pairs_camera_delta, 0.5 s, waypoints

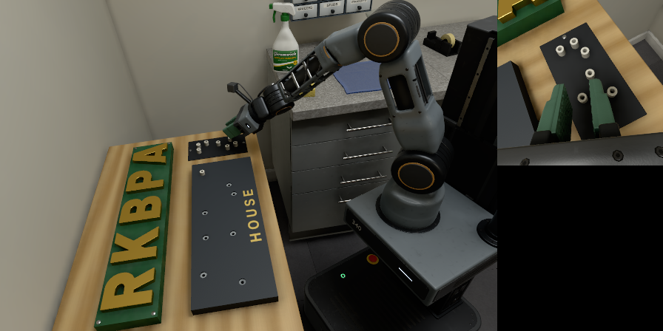R -54 -111 1045, -73 38 57, 22 -65 72, 23. Base. Camera 1523, -9 -75 -65

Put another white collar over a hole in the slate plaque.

position x=+12 y=+4 z=+26 rotation rx=+0.3 ry=+1.7 rz=+1.2 | base forward=+0 left=+0 turn_left=+0.0
